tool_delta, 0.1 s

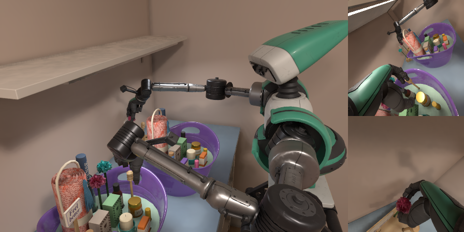R -236 506 1252, -24 97 -9, -36 0 93, 41, tips 16 20 124, 23 76 125, 6 76 125, -10 40 61, -20 39 56. L -117 415 618, -3 98 18, 20 18 -96, 43, tips 15 -18 124, 24 -76 125, 6 -76 125, -10 -40 66, -21 -39 60. Base. Camera 684, -1 37 93, 100 2 0

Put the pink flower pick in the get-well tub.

R502500494500500500483t500510498i500495499m500493499r500500497l501500499 L500500500t500500500i500500500m500501500r500500500l500500500 B500500500
